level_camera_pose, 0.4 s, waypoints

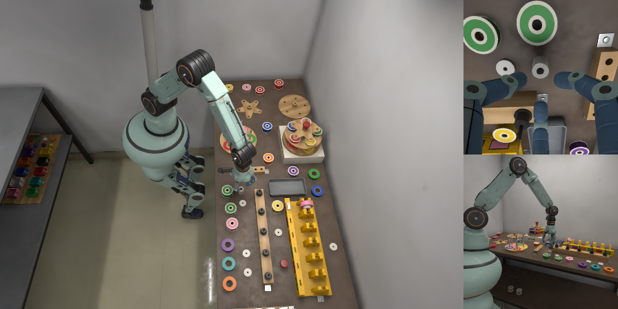R 46 1203 623, 0 100 0, 50 0 87, 36, tips 0 -26 147, 22 13 146, -22 13 146. Base. Camera 1290, 0 84 54, 100 0 0
R511801406500600500550500587036t500500500i500500500m500500500 B500500500

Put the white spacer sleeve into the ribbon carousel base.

R511814405500600500550500587036
